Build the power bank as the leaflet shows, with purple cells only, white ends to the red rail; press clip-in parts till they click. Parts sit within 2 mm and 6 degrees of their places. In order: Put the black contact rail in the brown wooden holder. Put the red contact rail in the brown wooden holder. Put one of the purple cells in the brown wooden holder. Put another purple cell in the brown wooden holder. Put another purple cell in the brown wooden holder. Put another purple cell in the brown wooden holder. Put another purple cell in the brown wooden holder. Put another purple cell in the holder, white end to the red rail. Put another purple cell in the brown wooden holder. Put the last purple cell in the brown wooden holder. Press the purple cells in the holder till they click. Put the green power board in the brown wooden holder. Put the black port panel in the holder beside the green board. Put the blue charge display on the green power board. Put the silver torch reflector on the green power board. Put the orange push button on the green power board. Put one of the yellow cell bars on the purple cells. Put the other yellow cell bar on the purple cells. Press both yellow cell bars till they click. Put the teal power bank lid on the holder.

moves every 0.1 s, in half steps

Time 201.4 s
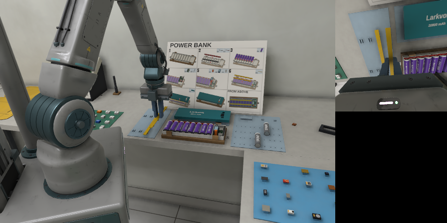C527 R484614466501600500593499465011e466483420

R539482481500560500500
R556496472500584502500
R565498468500598500500
R569500464500604500500
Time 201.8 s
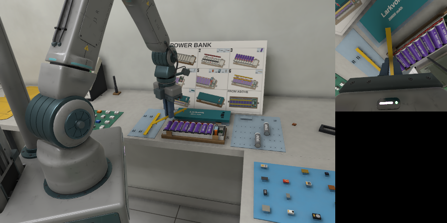C527 R494612461500600500563500422011e466482418

R569500466500604500500
R569500466500602500500
R564500469500596500500
R548504475500574500500
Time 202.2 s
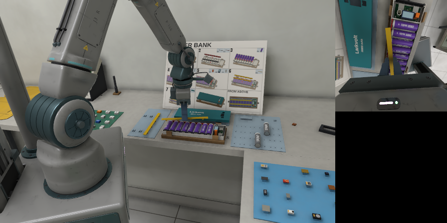C527 R509612453500600500487500401011e468483419

R534506484500550498500
R517506491500526498500
R506506497
hold
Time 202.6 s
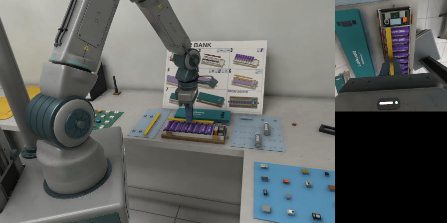C527 R512614452501600500471500404011e469485421

hold
hold
R498504498498500500500
R498510498
R498512500
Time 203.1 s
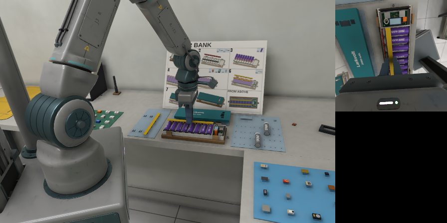C527 R512615452501600499471499404011e469485422

R500512500
hold
hold
hold
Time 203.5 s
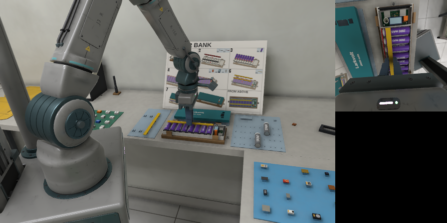C527 R512616452501600499471499404011e470486422

R500500500500500500510
R500500500500500500505
hold
hold
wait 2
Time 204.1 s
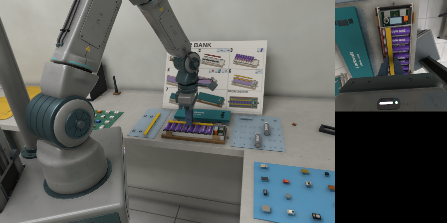C527 R512616452501600499471499404016e470486422

R500482500
R498468500500498500500
R485468507500482500500
R468480516500460500500
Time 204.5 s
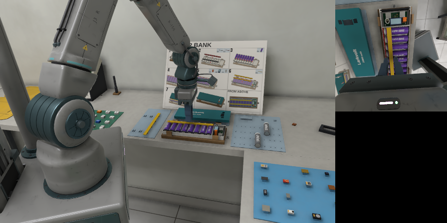C527 R512612452501600499472499404016e468484420

R444492528500430500500
R423498536500406500504
R412500540500392500500
R408500543500388502500
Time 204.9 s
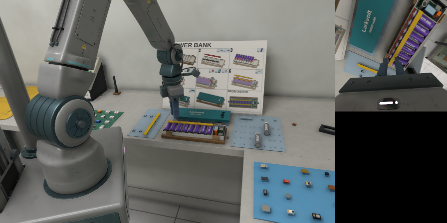C527 R497611459501600500536499407020e464481418

R410500542500388502500
R414502540500392500500
R429512533500412500500e487506517
R449522523500438500500
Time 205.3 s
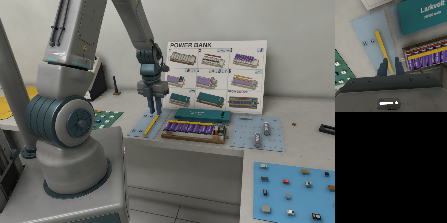C527 R479612467501600500590499457020e461481420

R474526513500468502500
R490522504500488502500
R500512500
hold
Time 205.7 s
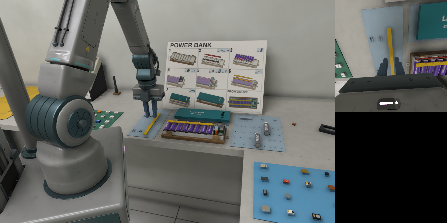C527 R476616469500600500596500471020e462484423

hold
hold
R500506500
R500514500
R500526500
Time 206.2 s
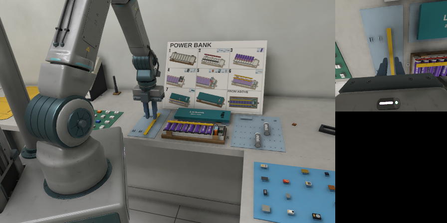C527 R476617469500600500596500471020e462484424

R500532500
R500528500
R502518500
R502510500
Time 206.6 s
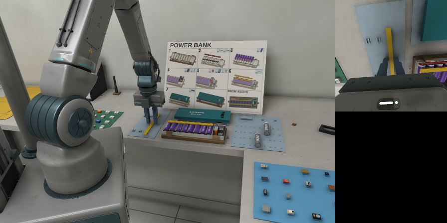C527 R476622469500600500596500471020e464488428

hold
hold
R500498498500500500480
hold
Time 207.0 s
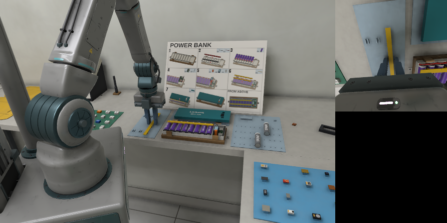C527 R476623469500600500596500471011e464488428

hold
hold
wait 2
R500484500
R500468500
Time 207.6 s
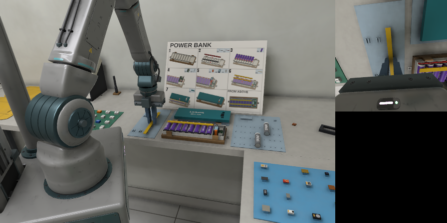C527 R476621469500600500596500471011e464487427

R504452497500496500500
R509448492500488500500
R525462479500464500500
R545482466500440500500
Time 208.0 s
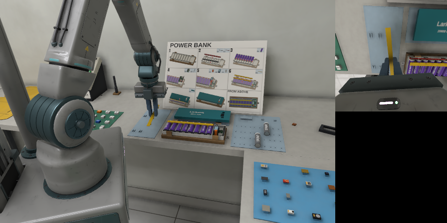C527 R479613466501600500599499488011e463482419

R565496452500418500500
R573500442498402500500
R577500440500396500500
R577500440500396500500
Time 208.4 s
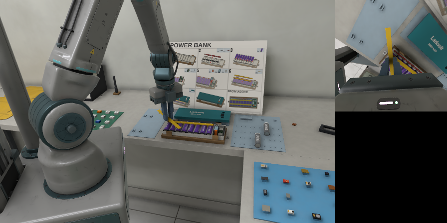C527 R495612455500600500584500554011e476482409

R577502442500398498500
R572502445500404498500
R556504458500424500500
R538506471500448500500
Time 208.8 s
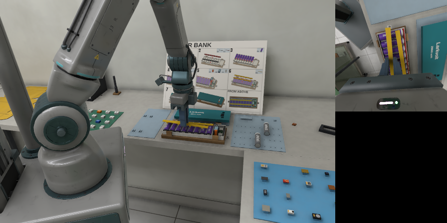C527 R508613444500600499537501593011e487484397

R520506486500472500500
R505504495
R500504498
hold
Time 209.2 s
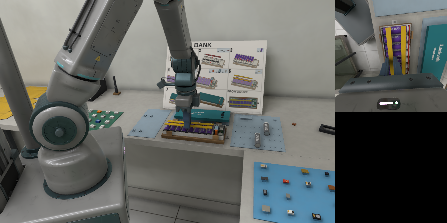C527 R509614443500600499530501596011e489485396

hold
hold
R498504502
R498508502
R500512500500498500500
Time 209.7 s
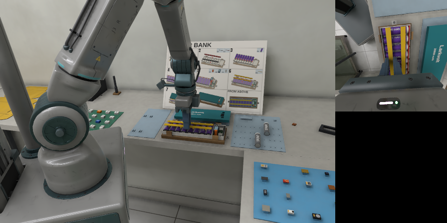C527 R509615443500600499530501595011e489485396

R500512498
hold
R500502500
hold
hold
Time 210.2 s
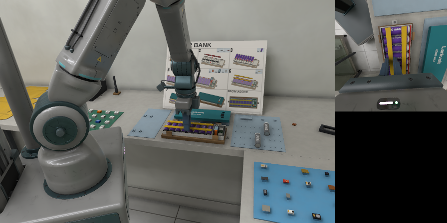C527 R509616443500600499529501596011e490486397

R500502500500500500510
R500502500500500500505
hold
hold
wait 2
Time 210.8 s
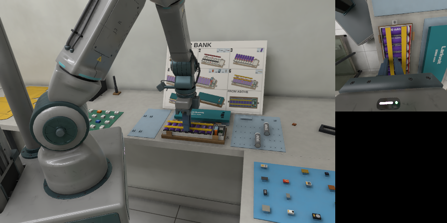C527 R509616443500600499529500596016e490486397

R502494500
R502486502
R504486511
R505494519500502500510
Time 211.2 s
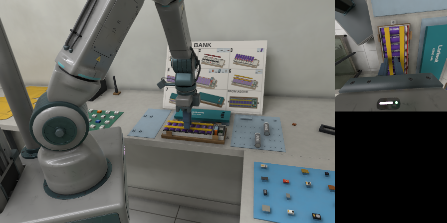C527 R510614445500600499529501596017e490485396

R506500521
R505504515500500500500
R501514508
R501524504
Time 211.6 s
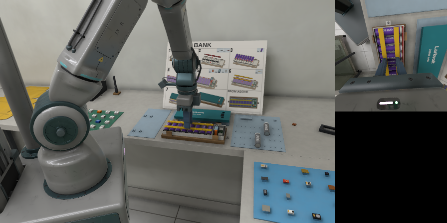C527 R510616447500600499529501596026e491487399

R502524500
R502530500
hold
R502526500
R502516500
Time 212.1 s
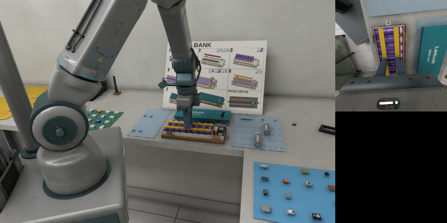C527 R510616447501600499529500596025e491487399

R502504500
R502502500
hold
hold
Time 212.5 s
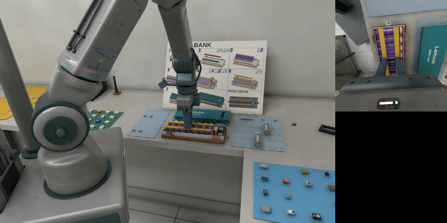C527 R510616447500600499529501596026e491487399

R502488502
R503474504
R509470515
R517480529
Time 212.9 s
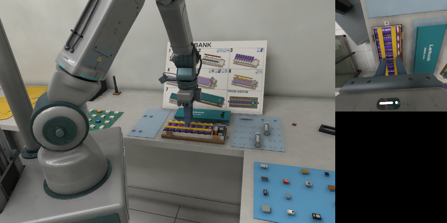C527 R512611449500600499529500596026e490486397

R535492559
R547498585500500500540
R554500598500500500540
R553502596500500500540
